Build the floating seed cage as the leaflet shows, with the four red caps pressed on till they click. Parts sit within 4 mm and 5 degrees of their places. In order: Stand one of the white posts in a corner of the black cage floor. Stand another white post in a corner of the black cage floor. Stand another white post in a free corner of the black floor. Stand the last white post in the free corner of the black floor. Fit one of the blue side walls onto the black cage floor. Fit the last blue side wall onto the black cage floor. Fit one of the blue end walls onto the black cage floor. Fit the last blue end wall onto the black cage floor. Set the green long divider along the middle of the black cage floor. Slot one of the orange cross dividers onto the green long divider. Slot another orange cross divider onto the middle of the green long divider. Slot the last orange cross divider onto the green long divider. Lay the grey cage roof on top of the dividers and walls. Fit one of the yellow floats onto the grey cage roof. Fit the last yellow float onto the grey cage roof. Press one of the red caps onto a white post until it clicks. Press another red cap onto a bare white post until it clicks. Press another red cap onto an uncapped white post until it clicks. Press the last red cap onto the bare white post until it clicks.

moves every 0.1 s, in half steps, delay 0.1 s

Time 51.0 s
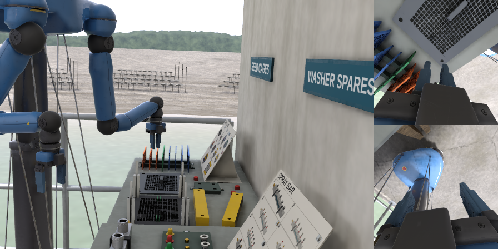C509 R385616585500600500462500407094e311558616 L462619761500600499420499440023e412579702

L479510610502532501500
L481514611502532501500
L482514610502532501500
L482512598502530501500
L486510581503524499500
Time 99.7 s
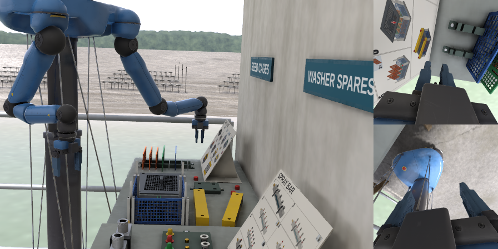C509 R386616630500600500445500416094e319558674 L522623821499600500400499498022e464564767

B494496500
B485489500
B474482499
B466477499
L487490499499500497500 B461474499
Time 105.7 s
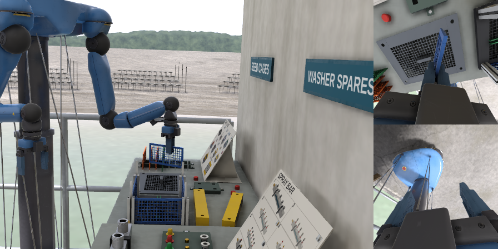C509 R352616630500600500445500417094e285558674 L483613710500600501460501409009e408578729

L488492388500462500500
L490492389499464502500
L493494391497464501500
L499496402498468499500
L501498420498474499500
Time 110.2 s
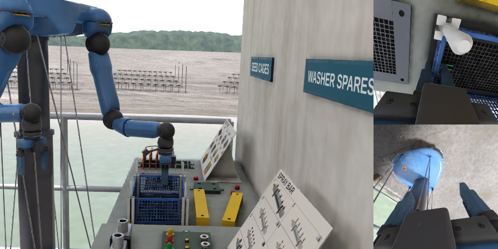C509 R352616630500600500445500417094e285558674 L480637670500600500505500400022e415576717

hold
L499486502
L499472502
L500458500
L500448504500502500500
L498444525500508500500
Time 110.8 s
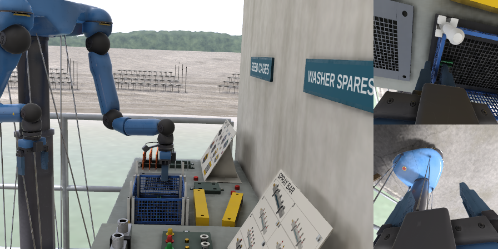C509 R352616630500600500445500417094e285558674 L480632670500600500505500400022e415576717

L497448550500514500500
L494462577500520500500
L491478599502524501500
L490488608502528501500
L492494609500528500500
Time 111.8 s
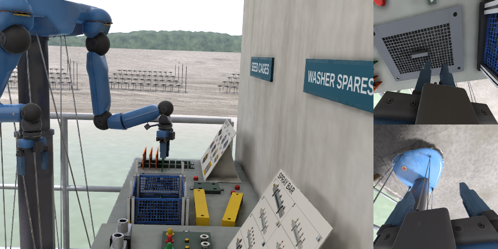C509 R352616630500600500445500417094e285558674 L477619717500600500463500407022e400579730

L494504610501532498500
L494506610503532499500
L494506610502532501500
L494506610502532501500
L494506610503532499500
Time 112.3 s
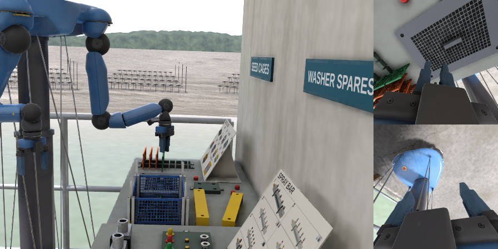C509 R352616630500600500445500417094e285558674 L475620747500600499437499422022e399579733

L494506610503532499500
L494506610502532501500
L494506610502534501500
L494506610501534498500
L494506610501532498500
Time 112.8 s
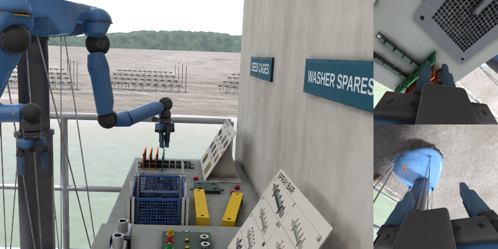C509 R352616630500600500445500417094e285558674 L473621777500600499416500445022e405578738

L493506612502532501500
L493506612502532501500
L495506611503532499500
L495506611503534499500
L495504608502532501500
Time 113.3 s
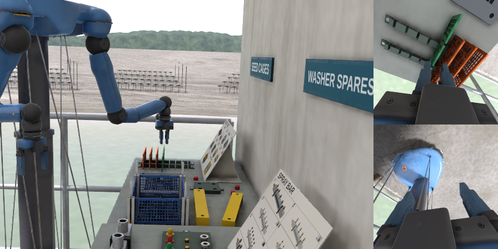C509 R352616630500600500445500417094e285558674 L471623807500600499404500473022e415575752

L495504594500528500500
L495504575501522498500
L498502548503514499500
L498500525502508501500
L499498509
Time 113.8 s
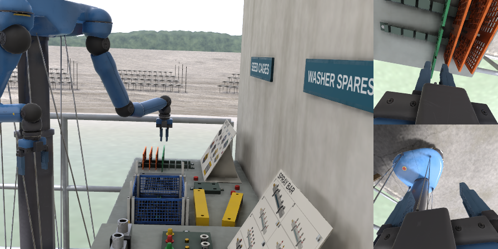C509 R352616630500600500445500417094e285558674 L470624830500600500400500497022e421568767

hold
hold
hold
L501512491
L502524478
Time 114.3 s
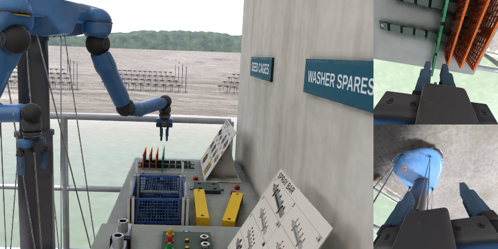C509 R352616630500600500445500417094e285558674 L470624831500600500400500498022e421567767

L501542461
L502556449
L501560443
L501556446
L501552453
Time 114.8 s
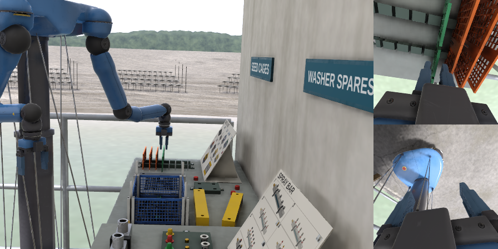C509 R352616630500600500445500417094e285558674 L470637820500600500400500498022e418571760

L501546461
L500530474
L501514487
L500506493
hold
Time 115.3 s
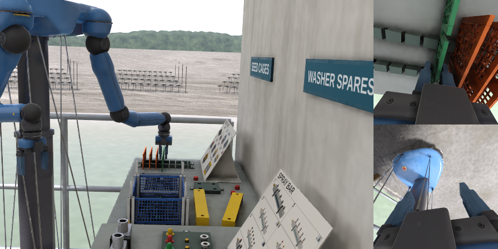C509 R352616630500600500445500417094e285558674 L471647811500600500400500498022e416574754

hold
L499498502500500500478
hold
hold
hold
hold
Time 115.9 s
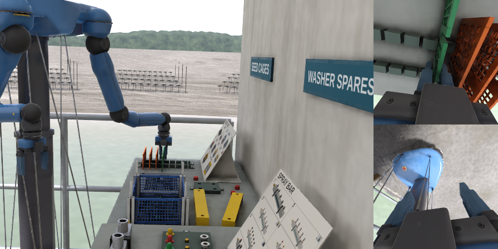C509 R352616630500600500445500417094e285558674 L471647811500600500400500498011e416574754

hold
L501498498
L501488498
L500472500
L500450500
L500434500
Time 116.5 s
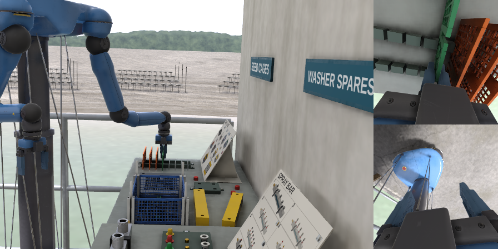C509 R352616630500600500445500417094e285558674 L471644810500600500400500498009e415574754

L500444500
L500464500
L500482500
hold
hold
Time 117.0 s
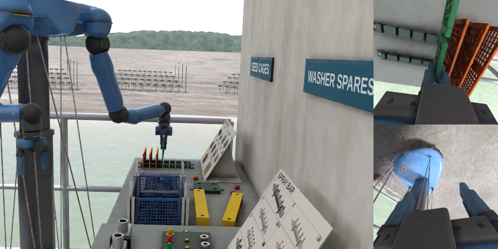C509 R352616630500600500445500417094e285558674 L471632810500600500400500498009e415574753

hold
L500496486
L501492465
L500490436
L501486413
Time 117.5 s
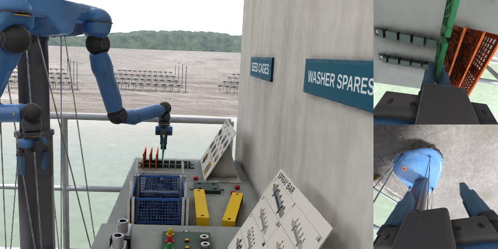C509 R352616630500600500445500417094e285558674 L471631805500600500400500498009e414575751

L503482400
L505482396
L503482395
L502482397498498499500
L504482398
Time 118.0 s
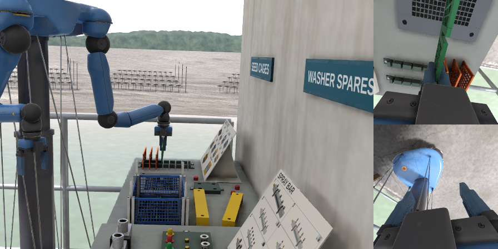C509 R352616630500600500445500417094e285558674 L471626777500600501400500498009e404579738

L505484396
L506484394
L505482396
L503482395499498502500
L506484394
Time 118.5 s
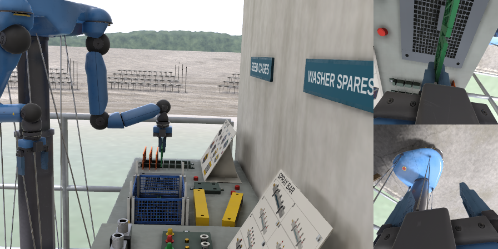C509 R352616630500600500445500417094e285558674 L472621749500600501400500497009e396579732

L505484396498498499500
L505484396
L504486393
L504488393
L504488393
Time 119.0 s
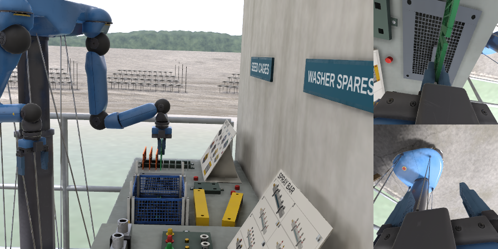C509 R352616630500600500445500417094e285558674 L473617719500600501400500496009e396579731

L506488394497498501500
L504492393
L504494393
L505496392
L507498393
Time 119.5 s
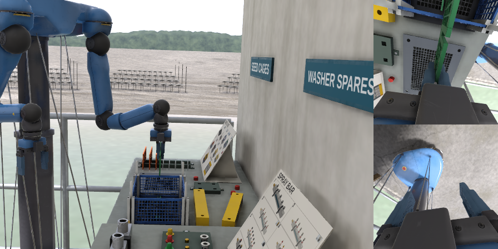C509 R352616630500600500445500417094e285558674 L473615690500600500400500495009e404579727

L507498393
L507500393
L507502393
L507502393
L507502393
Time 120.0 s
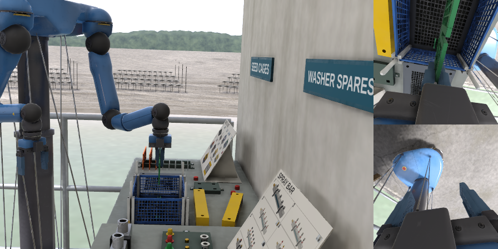C509 R352616630500600500445500417094e285558674 L474616661500600500400500495009e415575714

L507502396
L508502410
L505502429
L504502457
L502500478
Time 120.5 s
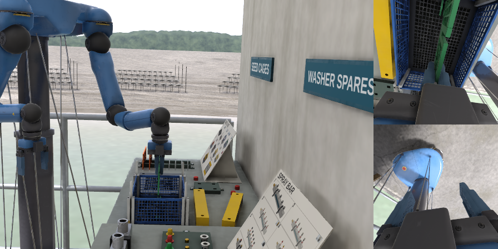C509 R352616630500600500445500417094e285558674 L476617637500600500400500495009e423568698

L501498491500500500500
hold
hold
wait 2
L500504500
L499508502
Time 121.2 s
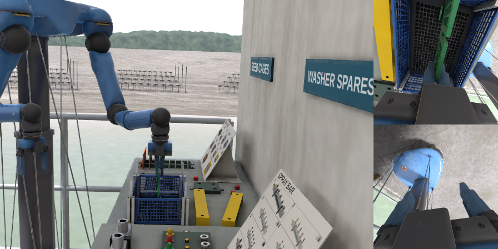C509 R352616630500600500445500417094e285558674 L476617635500600500400500495009e424566696

L501510503
L502512501
L500510500
L498508499
hold
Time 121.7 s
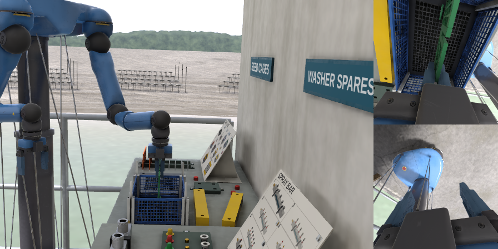C509 R352616630500600500445500417094e285558674 L476619635500600500400500495009e424566696

hold
hold
L502512501
L502530501
L500548500
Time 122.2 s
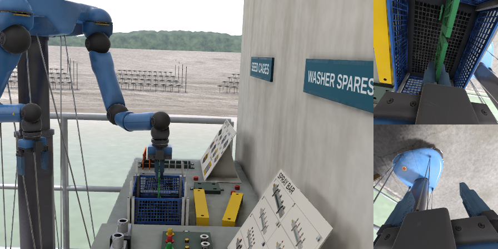C509 R352616630500600500445500417094e285558674 L476621635500600500400500495009e424566696

L500564500
L500568500
L500560500
L500544500
L500530500
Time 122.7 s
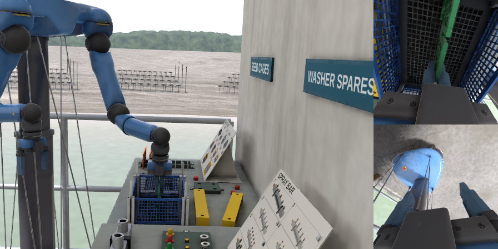C509 R352616630500600500445500417094e285558674 L476638635500600500400500495009e425566695

L500518500
L500512500
hold
hold
L500502500500500500513
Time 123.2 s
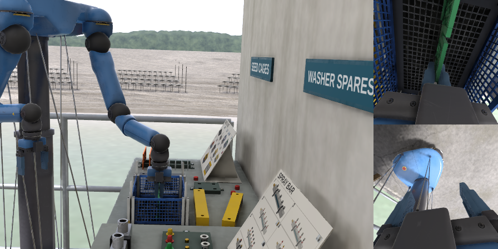C509 R352616630500600500445500417094e285558674 L476643635500600500400500495009e426565694

hold
hold
L500500500
hold
hold
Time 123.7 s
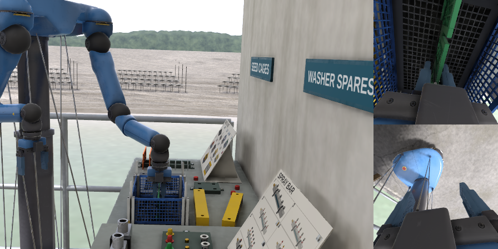C509 R352616630500600500445500417094e285558674 L476643635500600500400500495022e426565694

hold
L500484500
L500466500
L499454502
L500446504
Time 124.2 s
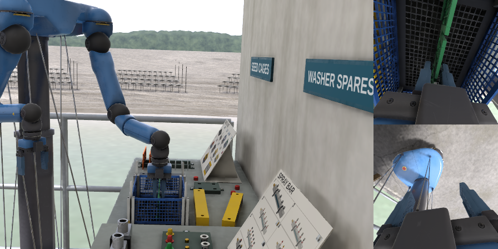C509 R352616630500600500445500417094e285558674 L476638635500600500400500495022e425566695

L497446519
L496450540
L494460569
L494470596
L492482609
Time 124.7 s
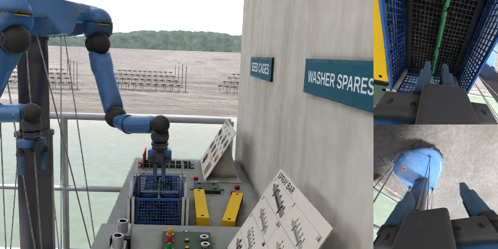C509 R352616630500600500445500417094e285558674 L475625647500600500400500495022e421570703

L491488611
L489492610
L491496611
L490498612
L491498611
